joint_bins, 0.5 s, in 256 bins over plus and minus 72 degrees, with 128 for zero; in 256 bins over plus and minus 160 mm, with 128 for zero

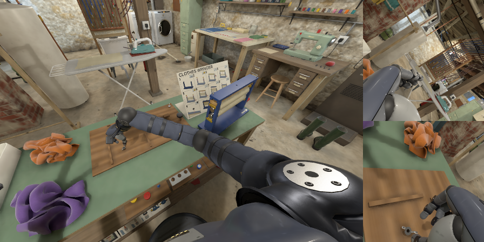R joints 52 5 -55 82 41 -72 8, 573 91 68, 0 0 -100, 66 75 0, 15, tips 15 25 124, 15 69 125, 6 43 74, -10 40 66, -21 39 59. L joints -22 14 42 138 81 -37 56, 414 341 291, 67 -72 17, -73 -68 -3, 96, tips 15 12 123, 21 -106 124, 4 -106 125, -13 -107 122, -28 -104 102. Torso joints 650. Base. Head -26 46. Camera 123 -35 583, 63 -30 -72, -43 -90 0

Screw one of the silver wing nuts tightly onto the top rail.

122 127 126 124 121 136 131 4 128 134 128 128 122 128 128 128 128 128 128 128 128 128 128 128 128 128 128 128 128 128 255 128 128 128 128 128 128 128 128 128 128 128 128 128 128 128 128 128 128 128 128 128
